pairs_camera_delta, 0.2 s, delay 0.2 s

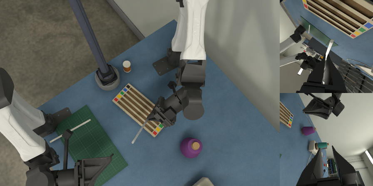R -98 201 690, 99 -9 4, 1 -31 -95, 34. L 36 85 806, -70 59 40, 69 70 18, 6. Camera 1772, 0 -31 -95

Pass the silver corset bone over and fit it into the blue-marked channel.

R: rotation rx=+0.0 ry=+0.0 rz=+0.1 | L: position x=+2 y=-5 z=+14 rotation rx=-4.4 ry=+14.6 rz=+7.8 grip=-6
